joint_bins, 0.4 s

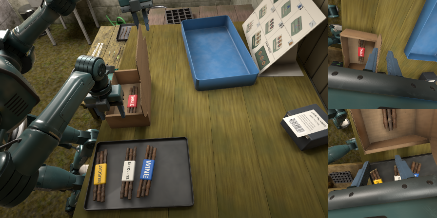R joints 114 38 -98 100 -70 93 -21, 444 -149 972, 0 1 -100, 99 -12 0, 58. L joints 119 9 -102 32 116 -103 -75, 605 140 1103, 9 -12 -99, 98 -16 11, 22. Torso joints 279. Base. Camera 583 -596 1515, 5 62 -78, 98 -18 -8

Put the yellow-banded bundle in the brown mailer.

139 190 121 166 124 139 101 135 128 128 128 128 128 128 128 51 128 128 128 128
